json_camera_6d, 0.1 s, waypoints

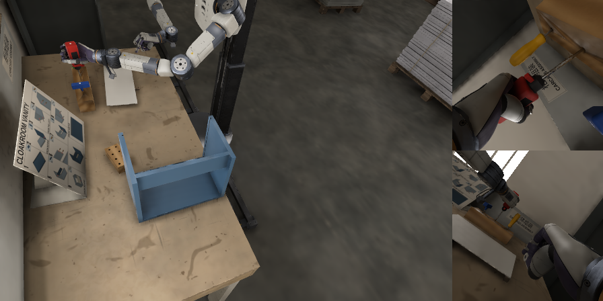R -501 -563 1555, -73 64 24, -49 -25 -83, 0, tips 21 44 80, 17 48 124, 6 43 74, -10 40 66, -22 39 60. L -738 -415 1263, -83 37 -42, 56 66 -50, 0, tips 13 -36 121, 22 -56 123, 5 -47 121, -12 -50 120, -27 -81 109. Base. Camera 1888, 16 -63 -76
{"right": {"position": [-0.501, -0.563, 1.555], "rotation": [0.475, 0.727, -0.497, -0.493, -0.247, -0.834], "gripper": 0.000, "thumb": [0.021, 0.044, 0.080], "index": [0.017, 0.048, 0.124], "middle": [0.006, 0.043, 0.074], "ring": [-0.010, 0.040, 0.066], "little": [-0.022, 0.039, 0.060]}, "left": {"position": [-0.738, -0.415, 1.263], "rotation": [-0.096, 0.649, 0.755, 0.555, 0.664, -0.501], "gripper": 0.000, "thumb": [0.013, -0.036, 0.121], "index": [0.022, -0.056, 0.123], "middle": [0.005, -0.047, 0.121], "ring": [-0.012, -0.050, 0.120], "little": [-0.027, -0.081, 0.109]}, "base": [0.000, 0.000, 0.000]}

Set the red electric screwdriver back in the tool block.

{"right": {"position": [-0.502, -0.562, 1.555], "rotation": [0.481, 0.725, -0.493, -0.492, -0.242, -0.836], "gripper": 0.000, "thumb": [0.021, 0.044, 0.080], "index": [0.018, 0.047, 0.124], "middle": [0.006, 0.043, 0.075], "ring": [-0.010, 0.040, 0.067], "little": [-0.022, 0.039, 0.060]}, "left": {"position": [-0.739, -0.411, 1.265], "rotation": [-0.097, 0.651, 0.753, 0.556, 0.663, -0.501], "gripper": 0.000, "thumb": [0.015, -0.062, 0.110], "index": [0.021, -0.044, 0.119], "middle": [0.005, -0.046, 0.121], "ring": [-0.012, -0.047, 0.119], "little": [-0.027, -0.080, 0.109]}, "base": [0.000, 0.000, 0.000]}
